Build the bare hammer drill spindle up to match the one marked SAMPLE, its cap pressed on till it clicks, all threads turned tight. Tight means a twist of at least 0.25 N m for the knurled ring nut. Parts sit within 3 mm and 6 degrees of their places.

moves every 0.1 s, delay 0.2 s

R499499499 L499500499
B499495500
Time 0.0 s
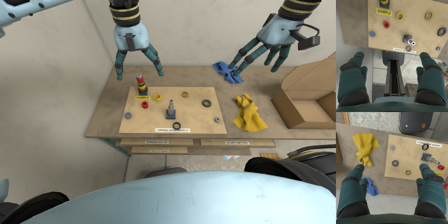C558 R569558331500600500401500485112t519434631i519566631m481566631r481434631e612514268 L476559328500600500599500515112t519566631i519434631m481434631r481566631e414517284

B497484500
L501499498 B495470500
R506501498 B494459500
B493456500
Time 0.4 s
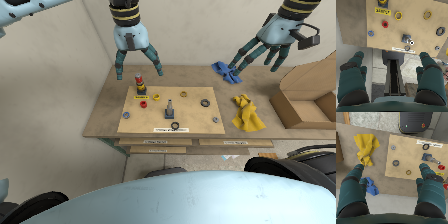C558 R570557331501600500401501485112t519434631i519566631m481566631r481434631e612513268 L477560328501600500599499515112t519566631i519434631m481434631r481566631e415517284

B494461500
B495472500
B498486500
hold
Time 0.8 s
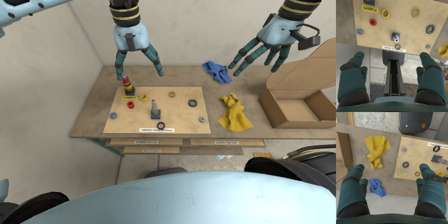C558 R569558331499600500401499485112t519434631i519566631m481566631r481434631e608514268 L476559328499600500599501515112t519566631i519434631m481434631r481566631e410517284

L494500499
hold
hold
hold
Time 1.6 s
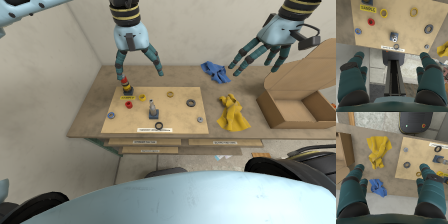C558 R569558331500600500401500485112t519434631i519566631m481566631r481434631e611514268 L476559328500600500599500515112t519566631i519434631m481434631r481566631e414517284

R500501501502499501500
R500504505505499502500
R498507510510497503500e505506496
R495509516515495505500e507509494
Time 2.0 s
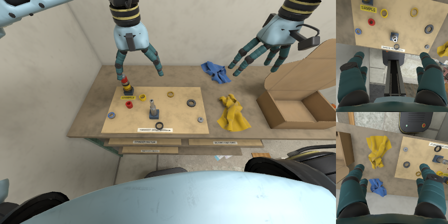C558 R569558332499600502401499484112t519434631i519566631m481566631r481434631e612514268 L476559328500600500599500515112t519566631i519434631m481434631r481566631e415517284

R491510522520493507500e510513491
R487509527525490509500e513519491
R481507530530487511500e514523490
R473502533535484512500e516528489
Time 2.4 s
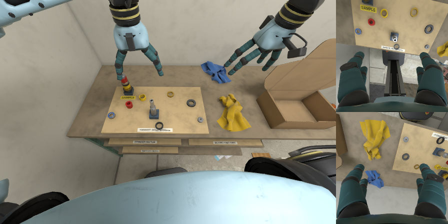C558 R568561338493598518402497479112t519434631i519566631m481566631r481434631e614517266 L476559328500600500599500515112t519566631i519434631m481434631r481566631e415517284

R470493538541484514500e515533490
R474480547547488515500e515538492
R481466553552492517500e514543494
R481454550556491519500e511548499
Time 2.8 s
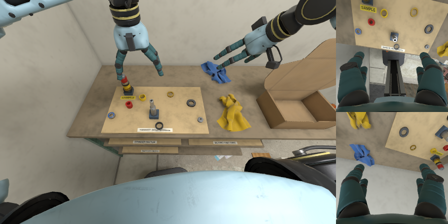C558 R559561351474582552408496461112t519434631i519566631m481566631r481434631e619525262 L476559328500600500599500515112t519566631i519434631m481434631r481566631e414517284

R472446537558486519500e508550504
R462443520558481518500e503551508
R459449505554477516500e499547515 Le500499500
R458462492548473512500e495543519
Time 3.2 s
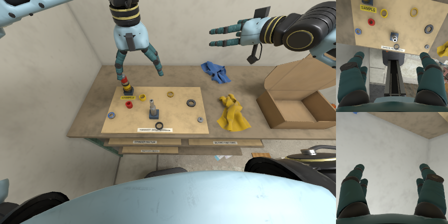C558 R550543369451522584415507448112t519434631i519566631m481566631r481434631e623543262 L476560328500600500599500515112t519566631i519434631m481434631r481566631e414517284

R452477480543468506500e492542523
R444490468539463499500e487537530
R436504457535458491500e482529537
R432523449530454481500e479522540
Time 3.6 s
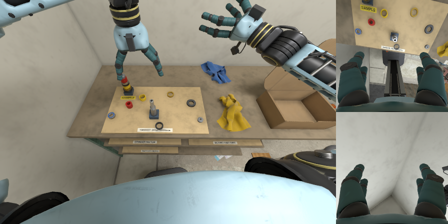C558 R538532366429480567430527434112t519434631i519566631m481566631r481434631e622552266 L476560328500600500599500515112t519566631i519434631m481434631r481566631e414517284

R433545445525452470500
R441567447520454460500
R456584455515458451500
R475593467512464444500
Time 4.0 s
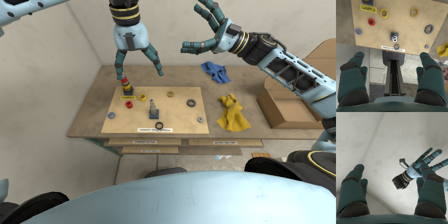C558 R513543346401489509486566426112t519434631i519566631m481566631r481434631e614561282 L476559328500600500599500515112t519566631i519434631m481434631r481566631e415517284

R497589484511472439500e470479540
R517576503511481437500
R534557519512490437500
R544538529513498440500
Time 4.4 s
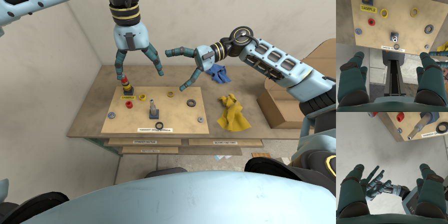C558 R507571337413543477547564440112t519434631i519566631m481566631r481434631e607559291 L476559328500600500599500515112t519566631i519434631m481434631r481566631e415517284

R550520534514503445500e475466521
R550505534514507451500e478468516
R547495531513508458500e481470512
R540489526511509466500
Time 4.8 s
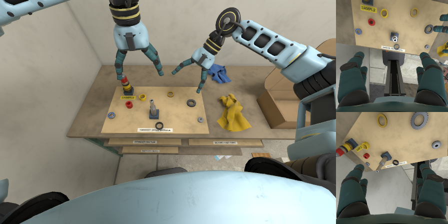C558 R525586348465593486582523448112t519434631i519566631m481566631r481434631e597546301 L476559328500600500599500515112t519566631i519434631m481434631r481566631e415517284

R530487519509508475500
R519489512506506484500
R510494505504503491500
hold
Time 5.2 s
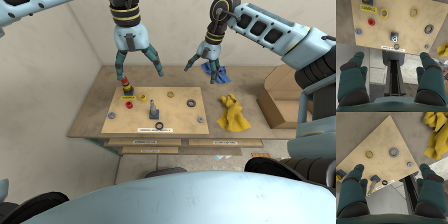C558 R537583356495600498581503442112t519434631i519566631m481566631r481434631e594541303 L476560328500600500599500515112t519566631i519434631m481434631r481566631e415517284

R500499499
hold
hold
hold
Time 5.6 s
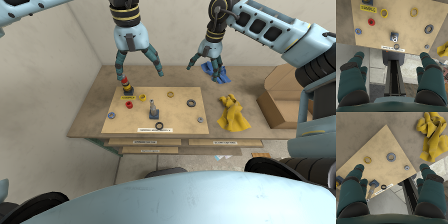C558 R539582357500600500580500441112t519434631i519566631m481566631r481434631e593539304 L476560328500600500599500515112t519566631i519434631m481434631r481566631e415517284

hold
R499499498
R499498497
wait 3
R498509498505500497500t500503500i500497500m500497500r500504500 L489507507t500497500i500504500m500504500r500496500
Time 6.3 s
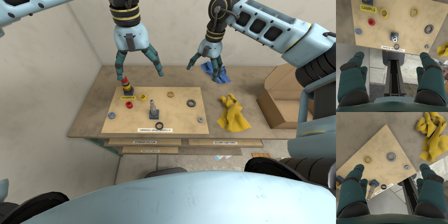C558 R539582357500600500580500441112t519434631i519566631m481566631r481434631e593539304 L476560328500600500599500515112t519566631i519434631m481434631r481566631e415517284

R498519497510500493500t500512500i500488500m500488500r500512500 L478516516t500488500i500512500m500512500r500488500
R497532496516500488500t500512500r500512500 L464527527t500488500i500512500m500512500r500488500
R495540496520500485500t500511500i500489500m500489500r500511500 L454535534t500489500i500511500m500511500r500489500
R494546495523500483500t500511500i500489500m500489500r500511500 L448539539t500489500i500511500m500511500r500489500
R494548495524500482500t500511500i500489500m500489500r500511500 L446541541t500489500i500511500m500511500r500489500
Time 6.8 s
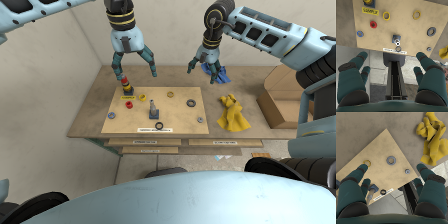C558 R539589357509599512580500440094t519445631i519556631m481556631r481445631e594541303 L469565334500600499599500515094t519555631i519445631m481445631r481555631e410522285

R495550494525500482500t500503500i500499500m500499500r500501500 L445541542t500489500i500511500m500511500r500489500
R495549494525499482500t500508500i500486500m500486500r500514500 L446541541t500489500i500511500m500511500r500489500
R495548494524499482500t500503500i500496500m500496500r500504500e473518514 L446540540t500489500i500511500m500511500r500489500
R495545494523499483500i500497499m500497499 L449538538t500489500i500511500m500511500r500489500
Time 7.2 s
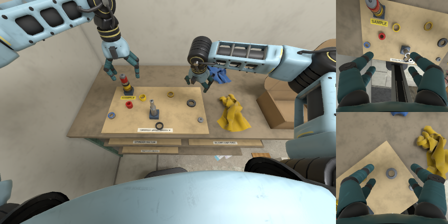C558 R538603356527590535580499440075t519455631i519547632m481547632r481454631e592545305 L454577346501600499599500515072t519543631i519455631m481455631r481545631e408528285

R496537496519499487500t500508499i500489499m500489499r500511499 L457532532t500495500i500511500m500511500r500489500
R497527496515499490500t500499500i500500499m500500499r500499500 L468524524t500495500i500505500m500505500r500495500
R499516497t500498500 L481514514t500499499i500501499m500501499r500499499
Ri500505500m500505500 Lt500493498i500508498m500508498r500492498
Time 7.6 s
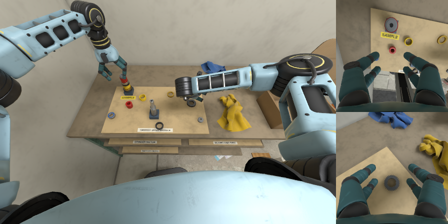C558 R537619355543569558580500441060t519462631i519538631m481538631r481462631e582552310 L435591360501600499599499515046t519531631i519469632m481469632r481531632e410537289

Lt500499500i500501500m500501500r500499500
Lt500495500i500508499m500508499r500492499
Lt500501501i500499501m500499501r500501501
Lt500501500
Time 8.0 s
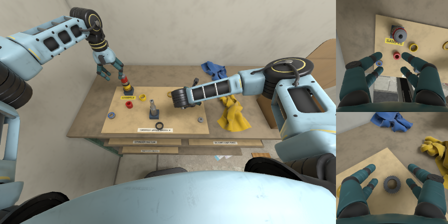C558 R536622355545565562581500441067t519458631i519541631m481541631r481458632e580554310 L432594363500600499599500515037t519527630i519473631m481473631r481527630e411538289

hold
hold
Li500499500m500499500r500501500
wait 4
R502499500 L501499498
hold
hold
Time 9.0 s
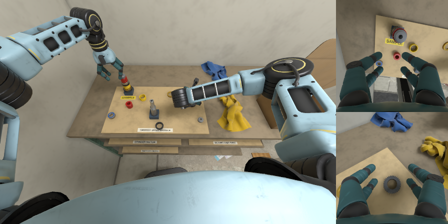C558 R536622355545565562581500441067t519458631i519542631m481542631r481458632e580554310 L432594363500600500599500515040t519528631i519472631m481472631r481528631e410538289

hold
R500500499 L500499498
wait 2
R500510499
R499521498501501499500
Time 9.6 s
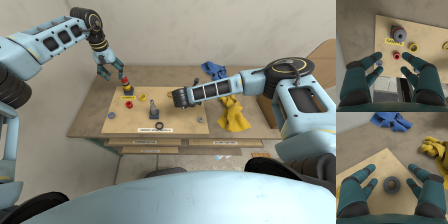C558 R537622355545565562581500441067t519458631i519542631m481542631r481458632e580554310 L432594363500600500599500515040t519528631i519472631m481472631r481528631e410538289

R499527498
R499526498
R499521499
R500517499
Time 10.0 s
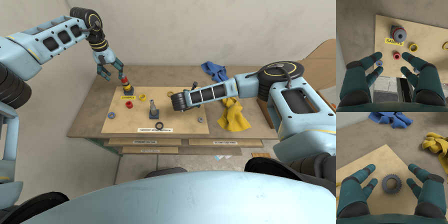C558 R537630355546564562580500440067t519458631i519542631m481542631r481458632e577558311 L432594363500600500599500515040t519528631i519472631m481472631r481528631e410538289

R500511498
hold
hold
Rr500500499
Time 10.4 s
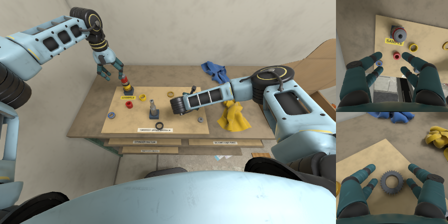C558 R536634355546563562580500440067t519458631i519542631m481542631r481458632e576560311 L432593363500600500599500515040t519528631i519472631m481472631r481528631e410538289

hold
Rt500511500i500488500m500488500r500511500
Rr500512500
Rt500511500i500489500m500488500r500512500
Rt500503499i500495499m500495499r500507499
R501501500t500504499i500493499m500491499r500510499
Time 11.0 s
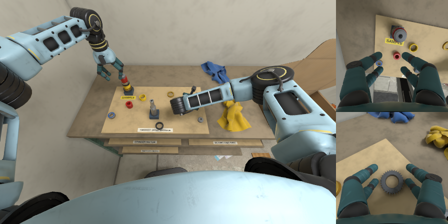C558 R536634355546564562580500440049t519467631i519533631m481535631r481464631e576560311 L432594363500600500599500515040t519528631i519472631m481472631r481528631e410538290

Rt500504499i500492498m500489498r500512498
Rt500507499i500490498m500486498r500515498
Rm500486498
hold
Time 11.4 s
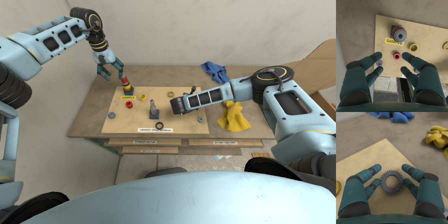C558 R536634355546564562580500440036t519472630i519525630m481534631r481466631e576560311 L432594363500600500599500515040t519528631i519472631m481472631r481528631e410538290

Rt500495501i500508502m500495500r500506500
Rm500494500r500507500
Rm500493500r500508500
Rm500491500r500509500
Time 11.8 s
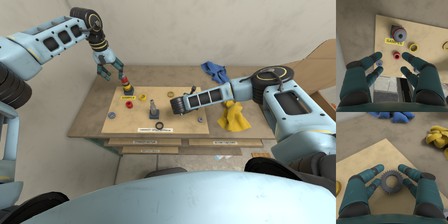C558 R536634355546564562580500440033t519474630i519523630m481534631r481466631e576560311 L432594363500600500599500515040t519528631i519472631m481472631r481528631e410538290

Rr500510499
R501499499m500490499r500511499
R501490499m500489499r500512499
R500477499m500488499r500513499
R499459499501500500500m500487498r500514498
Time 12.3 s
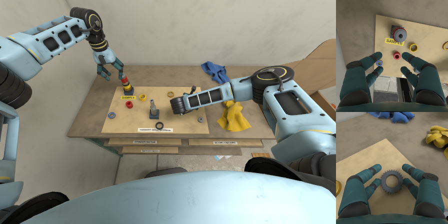C558 R536634355546564562580500440042t519471631i519529631m481534632r481466632e577560311 L432594363500600500599500515040t519528631i519472631m481472631r481528631e411538290

R496447497m500486498r500515498
R485443493501497500500m500485497
R472445489500493499500m500484497r500516497e492472505
R456453484500488499500m500483497r500517497e477468507
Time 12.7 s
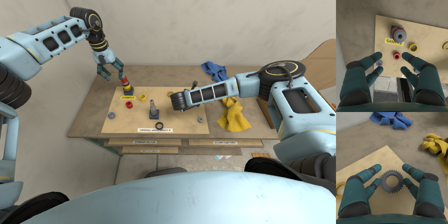C558 R536623355546564562580500440042t519471631i519529631m481534632r481467632e579555310 L432593363500600500599500515040t519528631i519472631m481472631r481528631e410538289

R445459479500485499500m500482496r500517496e466469508 Le503498501
R438464476500483500500r500518496e459471507
R435466474500483500500m500481496r500519496e456471505
R435469474500482500500m500480495r500520495e455475502
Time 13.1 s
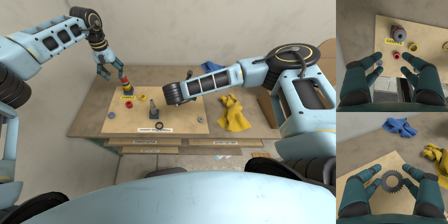C558 R521605349537563568588500452042t519471631i519529631m481534632r481467632e570542313 L432593363500600500599500515040t519528631i519472631m481472631r481528631e410537289

R434472474500482500500m500479495e455481500
R435482475500482500500r500521495
R438493475500483500500m500478494r500522494
R448501479500485501500m500477494
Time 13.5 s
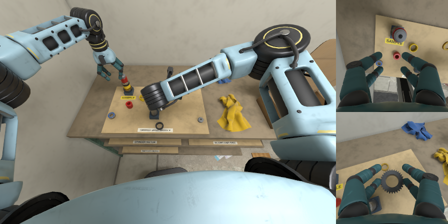C558 R502597342525563574595500469042t519471631i519529631m481533632r481467632e559537314 L432594363500600500599500515040t519528631i519472631m481472631r481528631e411537289

R460504484500488501500r500523494
R477504490m500476493r500524493
Rm500475493r500525493
R498501497
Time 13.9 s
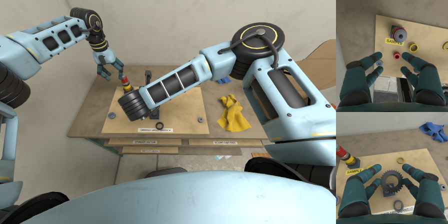C558 R483596336512563577599499485042t519471631i519529631m481533632r481467632e546537313 L432594363500600500599500515040t519528631i519472631m481472631r481528631e411537289

Rm500474492r500526492
Rm500473492r500527492
hold
Rm500472492r500528492
Rm500471491r500529491
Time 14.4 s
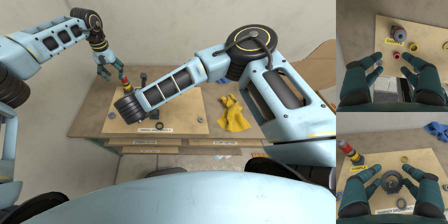C558 R480596334509563577599500488042t519471631i519529631m481533631r481467631e544537312 L432594363500600500599500515040t519528631i519472631m481472631r481528631e411537289

hold
Rm500470491r500530491
Rr500531490
Rm500469490
R501504499m500468490r500532490
R501513497m500468489r500533489
R501523497m500467489
R501532497r500534489
R502534498m500466488r500534488
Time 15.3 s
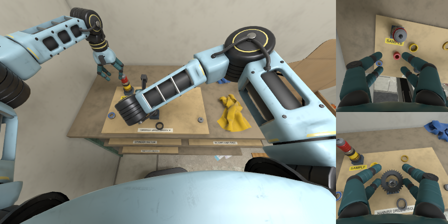C558 R480599334509563577599500488042t519471631i519529631m481533631r481467631e544538313 L432594363500600500599500515040t519528631i519472631m481472631r481528631e411537289

R501529499m500465488r500535488
R501522498r500536488
R501517499m500464487r500536487
R501519498r500537487
